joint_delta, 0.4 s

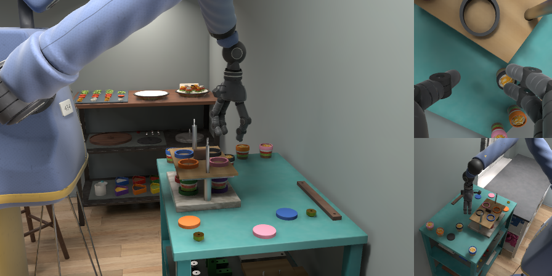R joints 126 14 -115 110 -62 28 60, 658 57 166, -3 2 -100, -57 82 3, 64, tips 0 -44 176, 15 42 178, -15 42 178. Torso joints 615. Base. Camera 454 -1282 530, 9 96 -27, 100 -9 0

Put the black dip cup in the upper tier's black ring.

R467423483462535465391500t500500500i500500500m500500500 T501 B500500500
